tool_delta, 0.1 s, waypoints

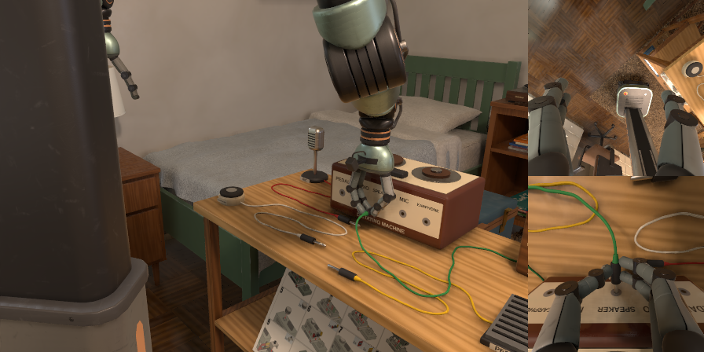R 226 410 923, 0 100 0, -70 0 72, 7, tips 0 -13 144, 12 12 146, -12 12 146. L -399 200 1176, 0 100 0, 99 0 -14, 126, tips 0 75 145, 12 -74 147, -12 -74 147. Base. Camera 476, 0 34 94, 100 1 0

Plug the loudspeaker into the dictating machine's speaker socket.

R477500499500501499493t500534478i500470483m500472484 L499500500500500500500 B500500500
